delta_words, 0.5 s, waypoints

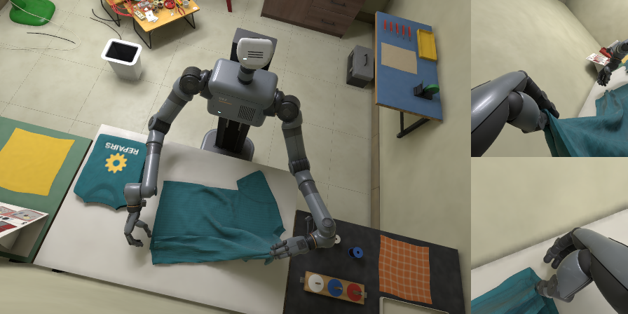R -246 1257 103, 60 58 -55, -68 0 -74, 32, tips 17 23 123, 26 71 124, 6 71 124, -15 71 121. L 304 1114 57, -67 70 -22, 67 71 21, 0, tips 7 -47 121, 23 -44 122, 6 -58 128, -13 -47 121. Base. Camera 1324, 12 92 38, 99 -13 0

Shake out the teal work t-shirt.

R left 25 up 28 away 20 tipnear 2 ccw 5 tipleft 5 close 1t500500500i500500500r500500500 L up 1t515466480i499519488m500520489r500500500 B500500500
